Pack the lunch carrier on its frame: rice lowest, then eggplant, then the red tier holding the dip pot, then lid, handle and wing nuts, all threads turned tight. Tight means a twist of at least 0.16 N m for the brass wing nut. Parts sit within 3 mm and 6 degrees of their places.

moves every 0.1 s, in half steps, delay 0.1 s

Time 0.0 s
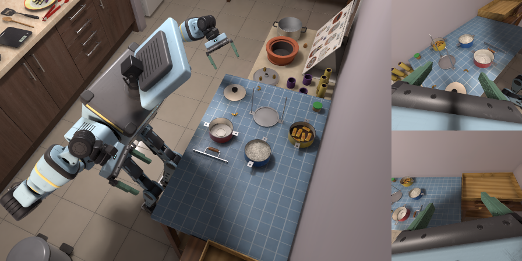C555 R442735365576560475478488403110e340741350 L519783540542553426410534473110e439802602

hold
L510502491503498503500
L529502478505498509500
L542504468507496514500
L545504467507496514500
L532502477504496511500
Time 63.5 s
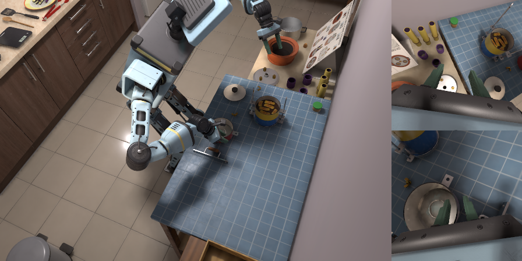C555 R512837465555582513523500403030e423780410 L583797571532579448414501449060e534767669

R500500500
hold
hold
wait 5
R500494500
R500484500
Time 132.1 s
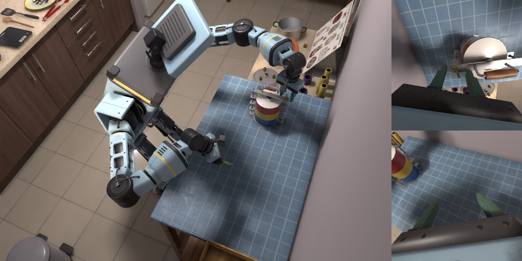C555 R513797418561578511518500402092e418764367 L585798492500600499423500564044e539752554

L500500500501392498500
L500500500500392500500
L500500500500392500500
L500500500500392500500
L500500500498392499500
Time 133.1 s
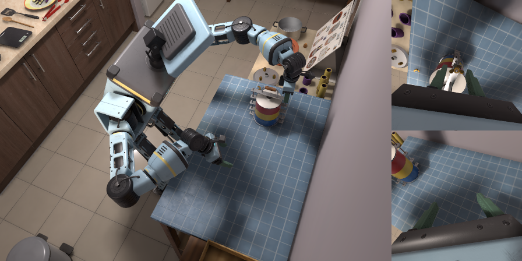C555 R513797418561578511518500402092e418764367 L584798492500600500479500402044e538748554

hold
L500500500500500500460
L500500500500500500460
L500500500500500500464
hold
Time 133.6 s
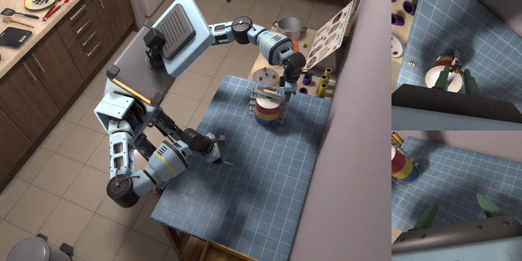C555 R513797418561578511518500402092e418764367 L585798492500600500489500401033e538748554

L500500500500508500500
L500500500500546500500
L500500500500588500500
L500500500500606500500
L500500500500606500500
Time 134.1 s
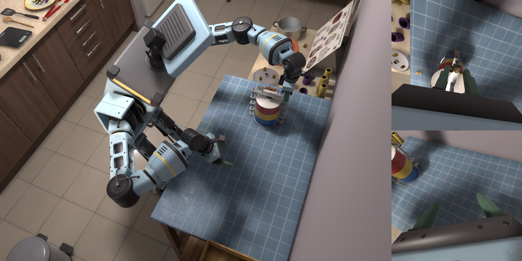C555 R513797418561578511518499402092e418764367 L585798492500600500455500411032e538749554

L500500500502608501500e498500499
L500500500502608501500
L500500500500608500500
L500500500499608502500
L500500500501608503500
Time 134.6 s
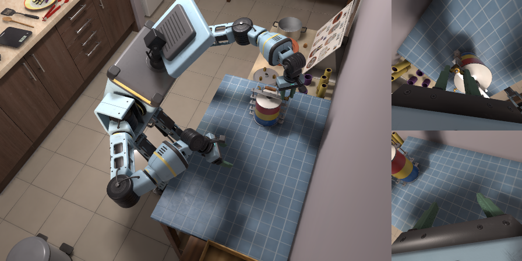C555 R513797418561578511518500402092e418765367 L585798492500600499400500492032e539750554

L500500500500608500500
L500500500500608500500
L498500499501608503500
L498500499501608503500
L498500499502610501500e499498497
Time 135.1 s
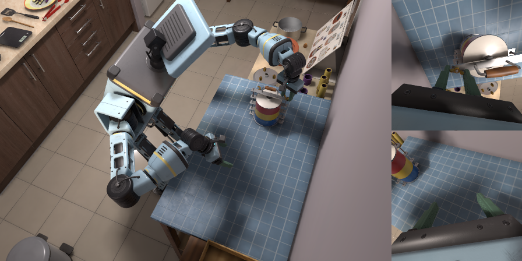C555 R513797418561578511518499402092e418765367 L585798492500600499434501575032e539752554

L500500500502608501500
L499500502502600501512
L499500502502562501500
L500500500502522501500
hold
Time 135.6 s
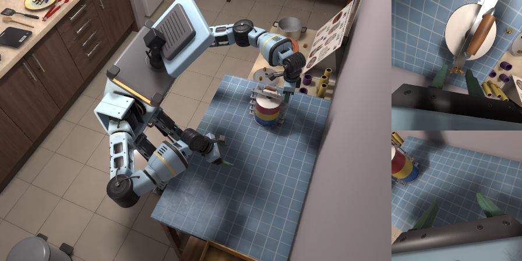C555 R513797418561578511518500402092e418764367 L585798493500600499527501596044e539753554

L500500500500492500500
L500500500500454500500
L500500500500414500500
L500500500500398500500
L500500500500394500500
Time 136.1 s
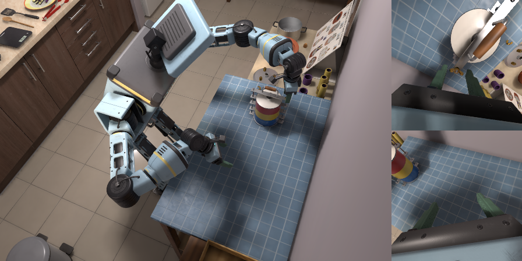C555 R513797418561578511518499402092e418764367 L585798492500600500495500600044e539753554

Re502500501 L500500500501394498500e499490502
L500500500501394498500
L500500500498394499500
L500502500498394499500
L500500500500394500500
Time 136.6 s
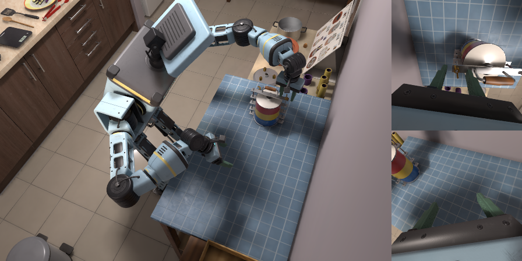C555 R513797418561578511518499402092e418764367 L585798492500600500418500557044e539751554

L500498500500394500500
L500498500500394500500e496486500
L500500500501394498500
L500500500501394498500
L500500500498394499500
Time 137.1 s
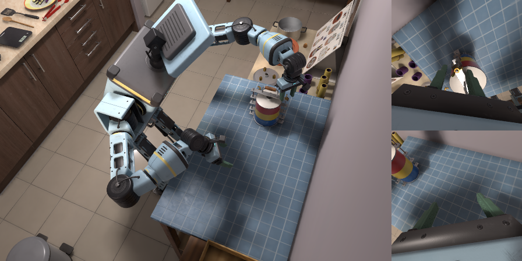C555 R513797418561578511518500402092e418765367 L585798492500600500408500460044e538749554

L500500500498394499500
L500500500500402500500
L500500500500438500500
hold
hold
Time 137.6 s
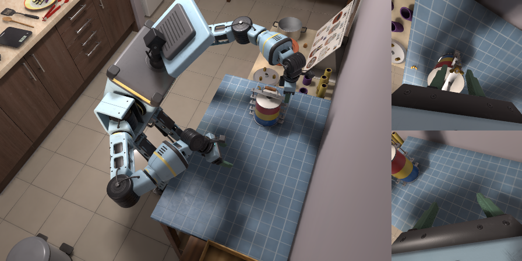C555 R513797418561578511518499402092e418765367 L585798492500600499479499402044e538748554

L500500500500500500460
L500500500500500500460
L500500500500500500460
hold
L500500500502508501500
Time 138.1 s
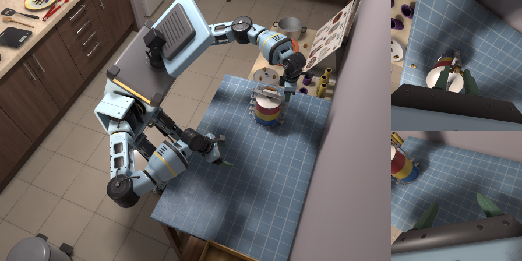C555 R513797418561578511518500402092e418765367 L585798492500600499483499401032e538748554

L500500500502546501500
L500500500500586500500
L500500500500602500500
L500500500500606500500
L500500500500606500500
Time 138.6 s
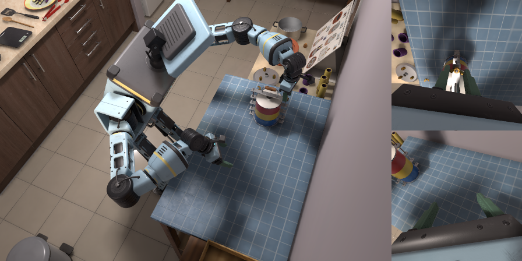C555 R513797418561578511518499402092e418765367 L585798492500600499442500418032e538749554

L500500500500606500500
L500500500500606500500
L500500500502606501500e498500499
L500500500502606501500
L498502499500606500500
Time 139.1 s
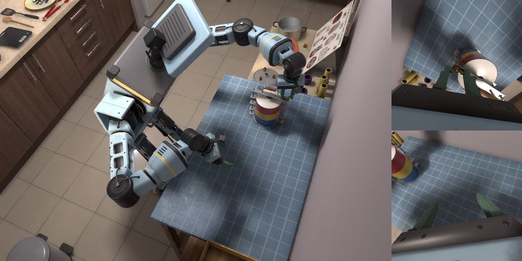C555 R513797418561578511518499402092e418764367 L585798492500600500401500516032e539751554

L498502499499606502500
L500502500501606503500
L500502500500608500500
L500502500500606500500
L498502499502606501500
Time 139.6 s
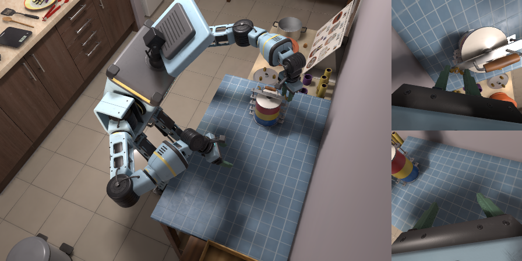C555 R513797418561578511518500402092e418764367 L585798492500600499462501593032e539752555

L498502499502600501512
L500502500502562501500
hold
L500498500500502500500
hold
